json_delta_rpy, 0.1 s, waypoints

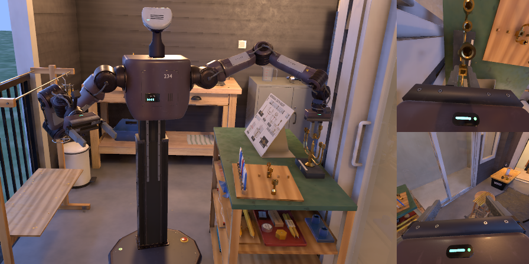R 493 -265 324, 77 54 -34, 58 -81 3, 110. L 253 733 192, 0 0 -100, -25 -97 0, 19. Base. Camera 1600 -259 725, -90 27 -33, 28 96 4

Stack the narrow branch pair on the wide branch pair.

{"right": {"position": {"x": -0.6, "y": -1.4, "z": -0.3}, "rotation": {"roll": 0.1, "pitch": -0.1, "yaw": 0.0}}, "left": {"position": {"x": 0.3, "y": 0.1, "z": -2.8}, "rotation": {"roll": 0.2, "pitch": -0.1, "yaw": 0.0}, "grip": 0.00}, "base": {"forward": -0.5, "left": 0.2, "turn_left": 0.0}}
